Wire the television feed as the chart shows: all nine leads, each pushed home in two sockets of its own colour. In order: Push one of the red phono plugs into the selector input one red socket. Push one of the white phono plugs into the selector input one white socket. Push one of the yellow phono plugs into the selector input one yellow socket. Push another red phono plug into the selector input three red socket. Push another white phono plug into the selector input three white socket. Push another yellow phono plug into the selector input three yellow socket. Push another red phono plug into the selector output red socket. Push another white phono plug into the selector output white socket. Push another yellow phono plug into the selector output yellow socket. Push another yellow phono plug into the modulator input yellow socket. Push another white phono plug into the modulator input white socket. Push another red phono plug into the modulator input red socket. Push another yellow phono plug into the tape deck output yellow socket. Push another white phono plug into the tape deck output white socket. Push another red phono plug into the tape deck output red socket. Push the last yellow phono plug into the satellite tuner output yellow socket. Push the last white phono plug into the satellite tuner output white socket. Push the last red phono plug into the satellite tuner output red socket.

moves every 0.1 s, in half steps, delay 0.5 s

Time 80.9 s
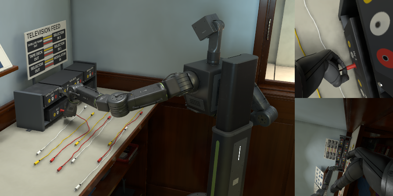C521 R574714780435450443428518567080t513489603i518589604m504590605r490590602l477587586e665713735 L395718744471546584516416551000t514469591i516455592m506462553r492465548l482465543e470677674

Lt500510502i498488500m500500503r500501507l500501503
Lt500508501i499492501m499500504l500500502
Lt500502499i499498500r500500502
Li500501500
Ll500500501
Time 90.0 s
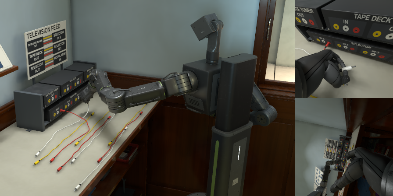C521 R573714781435450443428518567080t513489603i518589604m504590605r490590602l477587586e665713736 L421709765507580560586464537002t514472591i516454592m505463554r491465549l481466544e468674679

L478494434517462476500r500500502
L476496433518462479500t501496498m500500502
L473496436520462479500
L472500438520462479500
L466504444522462480500
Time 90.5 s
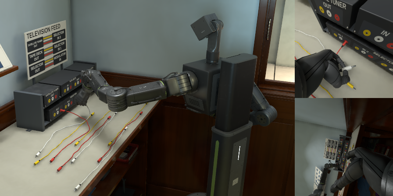C521 R573714781435450443428518567080t513489603i518589604m504590605r490590602l477587586e665713736 L416707751504573568564446554002t515473591i516454592m505463555r491465549l481466544e470669670

L458510454521460482500
L453520471522460484500
L450530492523462487500l500500501
L454538506521468488500i501504498
L458546511515476492500t500495498m500500499r500500499l500500499
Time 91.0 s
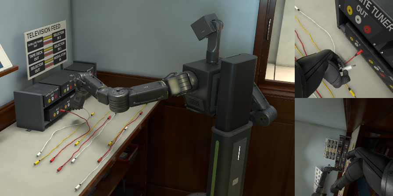C521 R573714781435450443428518567080t513489603i518589604m504590605r490590602l477587586e665713736 L410706738495563577539430560002t515473591i515453592m505463557r491465550l482466545e472667663

L469546511i501505497
L480540508m500500498r500500498
L490528505
Li501504498
Lt500497499i500503499
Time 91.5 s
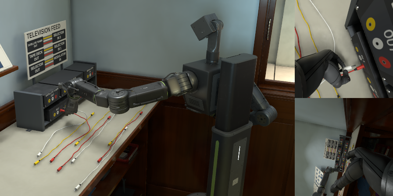C521 R573714781435450443428518567080t513489603i518589604m504590605r490590602l477587586e665713736 L400711734481552583515418555002t515473591i516453592m505463557r491465551l482466546e472669664

Lm500500501r500500501l500500501
Lm500500502
L503498499i501503498r500500502
hold
hold
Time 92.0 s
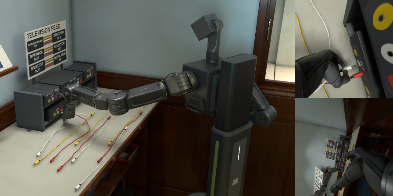C521 R573714781435450443428518567080t513489603i518589604m504590605r490590602l477587586e665713736 L396718736478550584512416553002t515472591i516454592m505463555r491465549l482466544e471673669

hold
hold
L501496498
hold
hold
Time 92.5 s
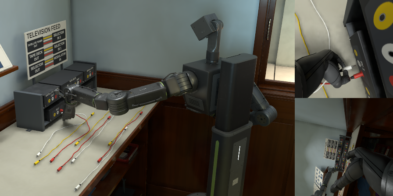C521 R573714781435450443428518567080t513489603i518589604m504590605r490590602l477587586e665713736 L396718736478550584512416553002t515473591i516453592m505463557r491465551l482466545e471673669

L502498501
hold
hold
hold
hold
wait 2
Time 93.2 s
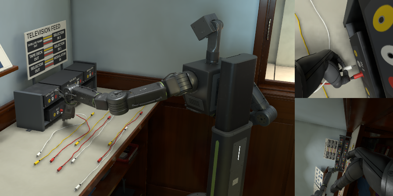C521 R573714781435450443428518567080t513489603i518589604m504590605r490590602l477587586e665713736 L395718736478550584512416553002t515473591i516453592m505463557r491465551l482466545e471673669

L499500502
L495500503
L492500504
L491498503
L491498503
L492498504
L495498503
L495498503
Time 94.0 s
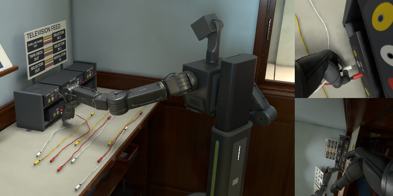C521 R573714781435450443428518567080t513489603i518589604m504590605r490590602l477587586e665713736 L395719736478550584512416553002t515473591i516453592m505463557r491465551l482466545e470673670

hold
hold
hold
hold
hold
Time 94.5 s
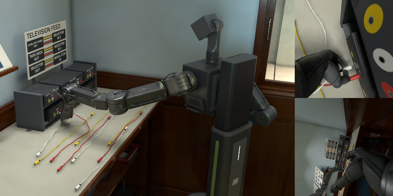C521 R573714781435450443428518567080t513489603i518589604m504590605r490590602l477587586e665713736 L393719737478550584512416553002t515473591i516453592m505463557r491465551l482466545e470674673

L502496501501498498500t501495497l501500501
L499496502499498497500t501492496i500506497m500500499r500500499l501500500
L499496504499498497500t501491496i501507497m500500498r500500498l500500499
L497498503
L493498502t502491495i502509495m500500498r500499498l500500498
L491498501t502489495i502511494m500499498r500499498l500499498
L491498503t503488494i502512493
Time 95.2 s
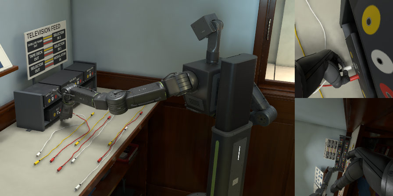C521 R573714781435450443428518567080t513489603i518589604m504590605r490590602l477587586e665713736 L392719737478550584512416553002t515472591i516453592m505463557r491465551l482466546e470674674

Lt503486493i502513492
Lt504485491i503514491
L497498501t504484491
hold
hold
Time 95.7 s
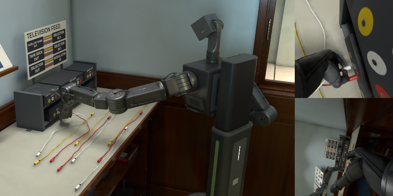C521 R573714780435450443428518567080t513489603i518589604m504590605r490590602l477587586e665713736 L391719737478551583510416554000t514471590i517453592m506463554r491464548l482466544e469674676

Lt505482489i504516489
L502498501t504485491i503514491
Lt501494498i501505498
Lt500501500i500499500
Lt500502500
Lt500502500i500498500
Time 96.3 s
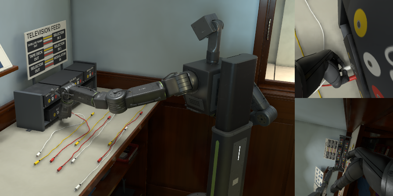C521 R573714781435450443428518567080t513489603i518589604m504590605r490590602l477587586e665713736 L391718737478551583510416554001t513471590i516454592m506462553r492464547l481465543e469674677

Lt500502500i500498500
Lt500505500i499493500m500500501r500501501l500500501
Lt500507501i499493500m500501504r500501504l500500502
Lt501504500m500502506r500501503l500501503
Lt501499500m500501506r500502504l501502505
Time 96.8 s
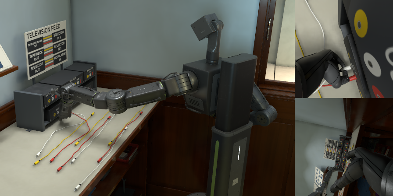C521 R573714781435450443428518567080t513489603i518589604m504590605r490590602l477587586e665713736 L390718737478551583510416554003t513473590i515452592m506462553r492464547l481465543e469674677

L504498499m500500505r500502503l501501503
L509498497502498507500l500500502
L519498494504496512500m500500502r500500502l500500501
L524496491505494516500l500500501
L527494490506496515500
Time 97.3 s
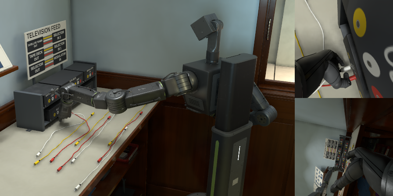C521 R573714781435450443428518567080t513489603i518589604m504590605r490590602l477587586e665713736 L390719737478551583510416554013t514479591i515445592m506464558r492465550l481465545e469674677

L519496494505498510500r500500501l500500501
Lr500500501
hold
Ll501501501
hold
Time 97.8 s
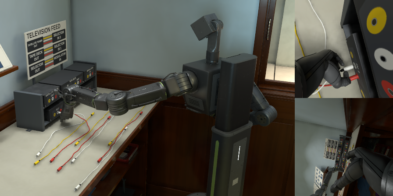C521 R573714781435450443428518567080t513489603i518589604m504590605r490590602l477587586e665713736 L393718736472548583514416553010t514476590i515444592m506464562r492467554l482466549e470674671

Lt500498500i500503500
Lt500495500i500506500
hold
Li501506500
Li501506500
Li501506500
Lt500499500i500506499
